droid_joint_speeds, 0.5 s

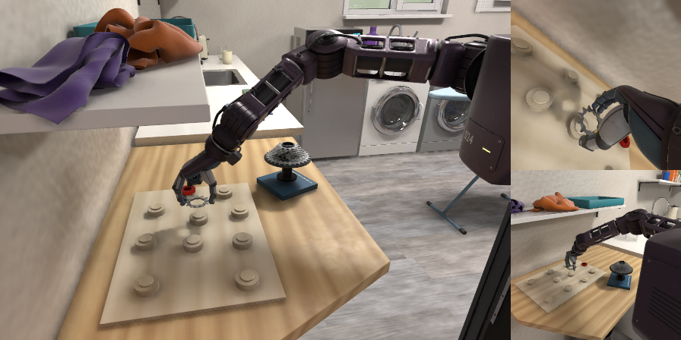R joints 96 18 -122 72 67 -42 69, 646 -56 945, 0 0 -100, 100 7 0, 49, tips 13 9 105, 20 71 105, 5 70 105, -8 35 51, -18 34 46. Torso joints 706. Base. Camera 463 583 1335, 8 -90 -44, -100 -8 0

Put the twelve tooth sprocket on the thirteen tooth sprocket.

[0.16, 0.25, -0.02, 0.47, -0.21, -0.18, 0.33, 0.58, 0.000, 0.000, 0.000, 0.000, 0.000, 0.000, 0.000, 0.000, 0.000, 0.000, 0.000, 0.000, 0.000, 0.000, 0.000, 0.000, 0.000, 0.000, 0.000]
